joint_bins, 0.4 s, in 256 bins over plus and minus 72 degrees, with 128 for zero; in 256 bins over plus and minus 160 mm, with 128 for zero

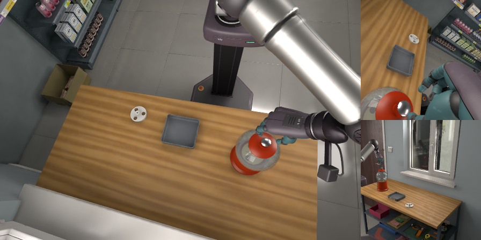R joints -4 55 51 64 124 -111 -26, 552 173 373, 0 0 -100, -25 -97 0, 23, tips 15 20 124, 15 73 125, 6 43 74, -10 40 66, -22 39 60. Torso joints 838. Base. Camera 735 28 939, -31 -20 -93, -23 96 -14

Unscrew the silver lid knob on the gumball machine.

128 134 126 131 126 135 133 65 127 124 129 127 132 128 128 128 129 128 128 129 128 128 128 128 128 128 128
